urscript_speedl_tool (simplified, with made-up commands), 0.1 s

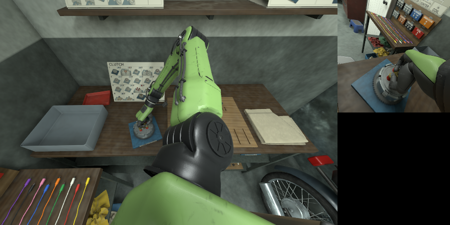R -139 595 363, 0 99 -11, -78 -7 -62, 5, tips 17 33 106, 18 62 108, 7 44 74, -10 40 66. Base. Head -66 52. Camera 691, 0 79 61, 100 0 0

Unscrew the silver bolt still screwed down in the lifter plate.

speedl(in_tool([0.000, 0.000, 0.000, 0.00, 0.00, 0.00]), a=5)
rq_move(252)
set_thumb([0.000, 0.039, 0.000])
set_index([0.001, -0.049, 0.001])
set_middle([0.000, 0.000, 0.000])
set_ring([0.000, 0.000, 0.000])
set_base([0.000, 0.000, 0.00])
set_head([0.00, 0.00])
